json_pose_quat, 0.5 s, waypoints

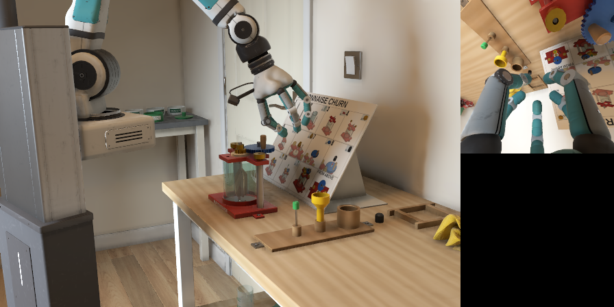R 388 -351 1078, 30 -32 -90, 92 -14 36, 44, tips 0 -29 147, 28 -9 147, 18 24 147, -18 25 147, -29 -9 147. Base. Camera -539 -1160 1285, 65 73 -22, 74 -67 -3
{"arm": {"position": [0.388, -0.351, 1.078], "rotation": [0.223, 0.756, 0.616, 0.016], "gripper": 0.044, "thumb": [0.000, -0.029, 0.147], "index": [0.028, -0.009, 0.147], "middle": [0.018, 0.024, 0.147], "ring": [-0.018, 0.025, 0.147], "little": [-0.029, -0.009, 0.147]}, "base": [0.000, 0.000, 0.000]}

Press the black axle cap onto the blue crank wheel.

{"arm": {"position": [0.424, -0.459, 1.024], "rotation": [0.217, 0.829, 0.514, 0.023], "gripper": 0.026, "thumb": [0.000, -0.021, 0.144], "index": [0.017, -0.006, 0.143], "middle": [0.011, 0.015, 0.143], "ring": [-0.011, 0.015, 0.143], "little": [-0.017, -0.005, 0.143]}}
